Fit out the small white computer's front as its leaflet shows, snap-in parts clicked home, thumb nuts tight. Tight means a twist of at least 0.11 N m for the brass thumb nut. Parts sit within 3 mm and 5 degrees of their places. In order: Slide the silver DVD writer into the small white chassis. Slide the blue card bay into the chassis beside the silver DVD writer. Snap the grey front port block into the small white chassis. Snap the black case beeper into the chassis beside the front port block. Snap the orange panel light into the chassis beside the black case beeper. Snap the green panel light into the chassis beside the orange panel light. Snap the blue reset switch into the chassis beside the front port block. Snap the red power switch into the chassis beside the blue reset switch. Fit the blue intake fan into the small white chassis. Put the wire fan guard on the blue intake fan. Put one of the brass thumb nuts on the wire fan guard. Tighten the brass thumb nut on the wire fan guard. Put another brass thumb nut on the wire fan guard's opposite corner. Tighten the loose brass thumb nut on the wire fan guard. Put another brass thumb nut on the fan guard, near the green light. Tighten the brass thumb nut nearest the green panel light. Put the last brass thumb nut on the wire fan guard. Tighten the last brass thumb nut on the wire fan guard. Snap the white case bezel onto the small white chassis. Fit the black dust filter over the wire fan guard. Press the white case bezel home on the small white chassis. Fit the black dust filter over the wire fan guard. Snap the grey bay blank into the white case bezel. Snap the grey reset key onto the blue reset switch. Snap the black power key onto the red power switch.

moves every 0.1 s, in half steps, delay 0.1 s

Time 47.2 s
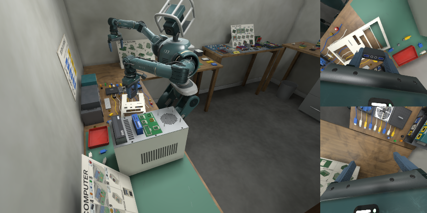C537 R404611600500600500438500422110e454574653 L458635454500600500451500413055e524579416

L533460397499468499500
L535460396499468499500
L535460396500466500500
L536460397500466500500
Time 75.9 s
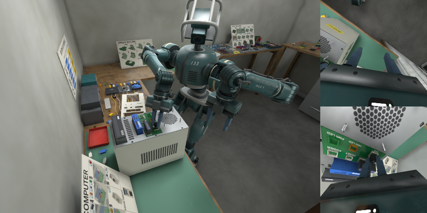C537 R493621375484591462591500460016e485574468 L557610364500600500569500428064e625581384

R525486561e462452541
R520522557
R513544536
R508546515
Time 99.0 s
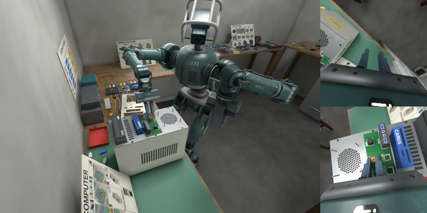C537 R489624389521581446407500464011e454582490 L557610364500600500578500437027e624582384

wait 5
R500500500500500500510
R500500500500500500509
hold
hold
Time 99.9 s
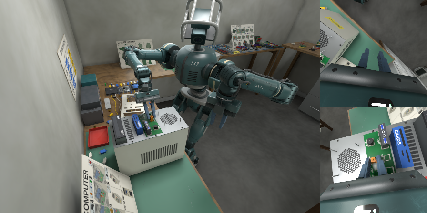C537 R489624389521581445407500464020e454582490 L557610364500600500578500437027e624582384

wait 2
R499470501
R497442506500502500508
R488442519501510499500
R473470538504520498500
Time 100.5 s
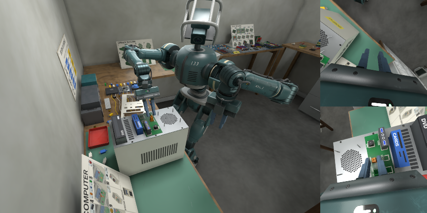C537 R489618389521581445407500464021e454580490 L557610364500600500578500437027e624582384

R453498562504532498500
R440518581506540497500
R435526593506544497500
R434526594507546498500
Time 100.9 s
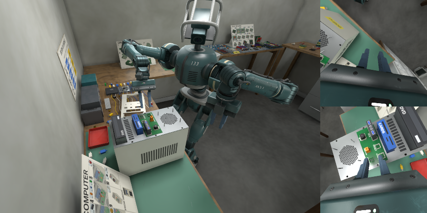C537 R480616401510582444401502485028e449575502 L557610364500600500578500437027e624582384

R434526594508546497500e476482584
R435526596508546497500
R434528597508548497500
R434528597507548498500
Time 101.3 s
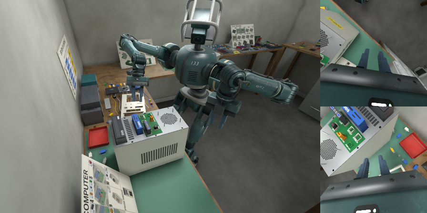C537 R467621421494585447402504517028e443571519 L557610364500600500578500437027e624582384

R434528597507546498500
R434526597508546497500e494506577
R434526597508546497500e498508575
R437526597507546498500e500514574
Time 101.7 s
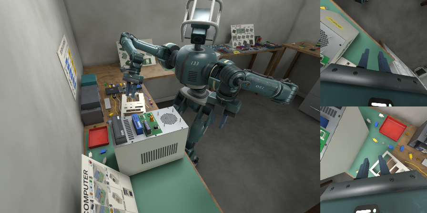C537 R453627441480587456413505549028e441573536 L557610364500600500578500437027e624582384

R435526598507546498500e502520573
R435526598508546497500e505522571
R437526600508548497500e508524568
R438526598508548497500e509528566
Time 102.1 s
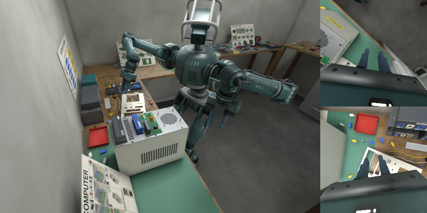C537 R440632462469590468434504575028e441577552 L557610364500600500578500437027e624582384

R437526600506546497500e514532567
R438526598506546497500e516532565
R438526598504546496500e521532566
R440526597500546494500
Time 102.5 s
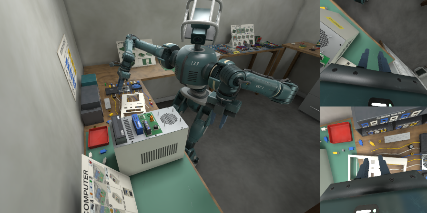C537 R428638482463592483463502593028e444583566 L557610364500600500578500437027e624582384

R440526597498546493500
R441526598498546493500
R441526598500546494500
R442526597498546496500
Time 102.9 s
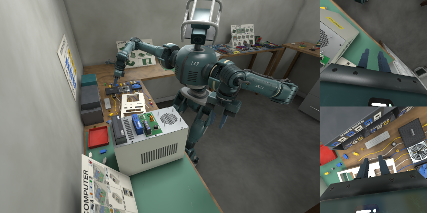C537 R415643503465593495495504600028e450592579 L557610364500600500578500437027e624582384

R441526595498546496500
R441526595497548494500
R441524595498546493500
R442524597498546493500
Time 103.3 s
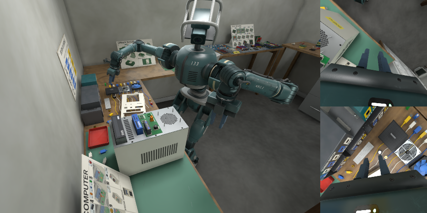C537 R403649523469595504528505596028e455598587 L557610364500600500578500437027e624582384

R442526597498546493500
R444526595498546496500
R444524595498546496500
R444524595498546496500
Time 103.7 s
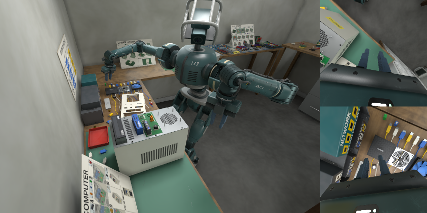C537 R392654543477596512559504581028e457600589 L557610364500600500578500437027e624582384

R442524594497546494500
R444526592497546494500
R449524584498548493500
R459524571498546493500
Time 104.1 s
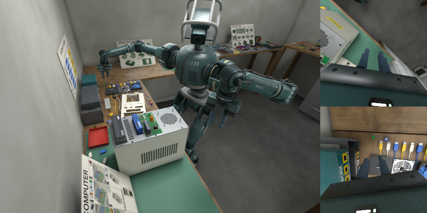C537 R380660563486598516582502557028e455599586 L557610364500600500578500437027e624582384

R465534552500530497500
R474546536
R485552522
R495548509
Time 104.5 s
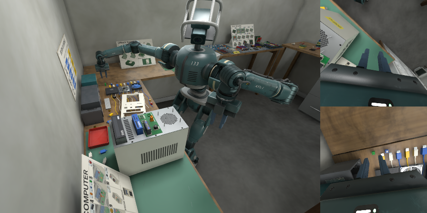C537 R373667575493598518593500537028e449598579 L557610364500600500578500437027e624582384

R499532501
hold
hold
hold
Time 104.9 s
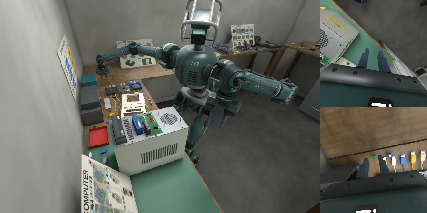C537 R372673577493598518593500538028e448600577 L557610364500600500578500437027e624582384

R500526494500502500500
R498550490
R498560493500502500500
R498548496
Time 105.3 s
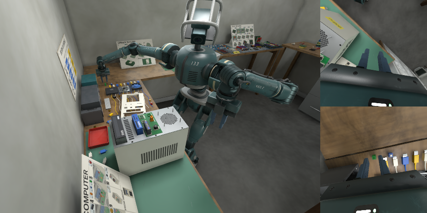C537 R372678576493598519593500537028e446601574 L557610364500600500578500437027e624582384

R500528500
R500510500
hold
R500500500500500500472
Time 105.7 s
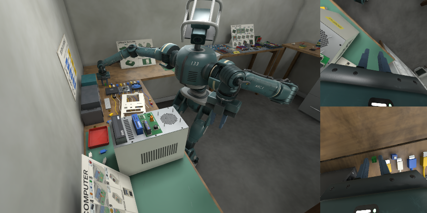C537 R372685575492598519593500536028e445603572 L557610364500600500578500437027e624582384

hold
hold
hold
hold
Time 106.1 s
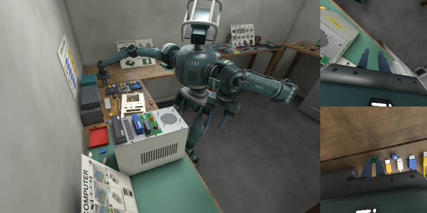C537 R372685575492598518593500536011e445603572 L557610364500600500578500437027e624582384

hold
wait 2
R500464500
R501428499
R505402491
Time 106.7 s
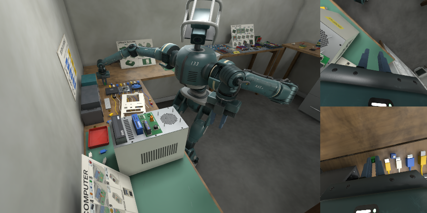C537 R372680575492598518593500536011e446602573 L557610364500600500578500437027e624582384

R515400478500498500500
R531416452500490500500
R547438429500480500500
R556458413501474499500
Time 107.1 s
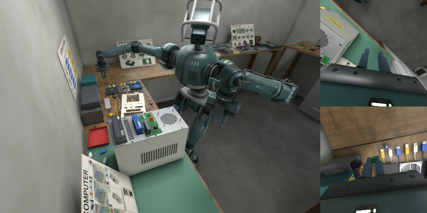C537 R376662568491598518591501541011e451598581 L557610364500600500578500437027e624582384

R562470407500474497500
R563474403500476497500
R563476403499476499500
R563476403499476499500
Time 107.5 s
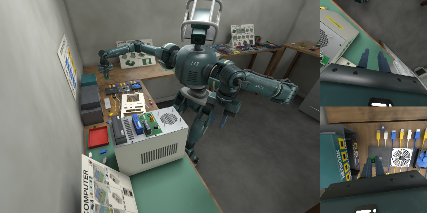C537 R388655549488598516583501556011e454598586 L557610364500600500578500437027e624582384

R562476405499476499500
R563476403501474499500e484482479 Le500502500
R563474403501474499500e479478472
R562472405500476500500e478474465
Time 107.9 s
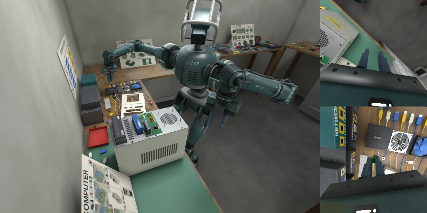C537 R401650529485598514571500570011e452597583 L557610364500600500578500437027e624582384

R563476406500476497500
R562474405499476499500
R562474405499476499500
R562476405500476500500
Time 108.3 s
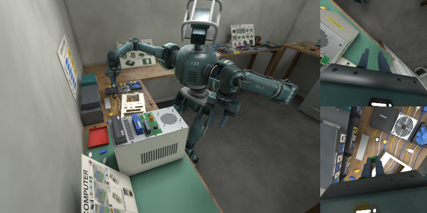C537 R414644510483598511558501581011e447592575 L557610364500600500578500437027e624582384

R561474406500476500500
R562474405499476499500e478462427
R561474406499476499500
R561474406500476500500
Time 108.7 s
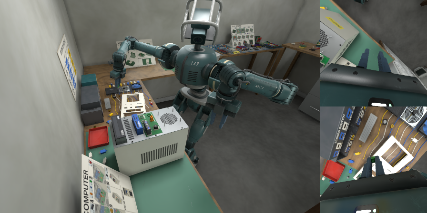C537 R426639490481598508543500590011e442585561 L557610364500600500578500437027e624582384

R562474405500476500500
R562474405499476499500
R562474407499476499500e501468411
R561474406500476500500e508466406
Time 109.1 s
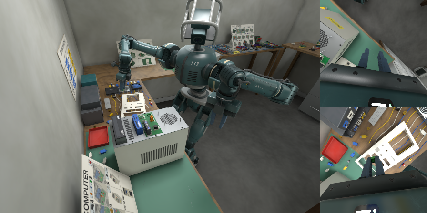C537 R439633470480598505527500596011e439579543 L557610364500600500578500437027e624582384

R562472405500476500500
R562474405499476499500
R561474406499476499500
R561474406500476500500
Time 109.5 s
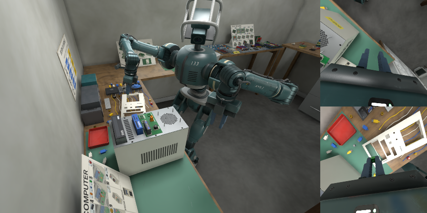C537 R452628450480598502510500599011e442573523 L557610364500600500578500437027e624582384

R563474406499476501500
R563474406497474500500
R562474405499474499500
R562474405500476500500
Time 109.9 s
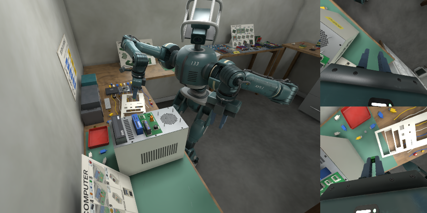C537 R464622430480598498492500600011e449570504 L557610364500600500578500437027e624582384

R562474405499476501500
R561474406499476501500
R561476409497476500500
R554482416497478500500
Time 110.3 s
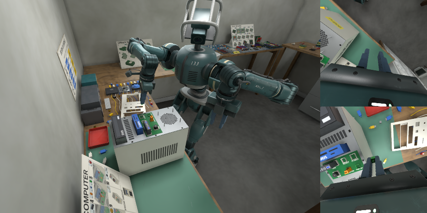C537 R477617411481598495475500597011e463569486 L557610364500600500578500437027e624582384

R544492429499480501500
R527514457
R512534478
R501528493
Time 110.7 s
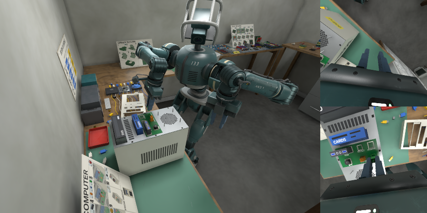C537 R486617398481598493465500594011e476571474 L557610364500600500578500437027e624582384

hold
R499500501
R499500501
R497502500
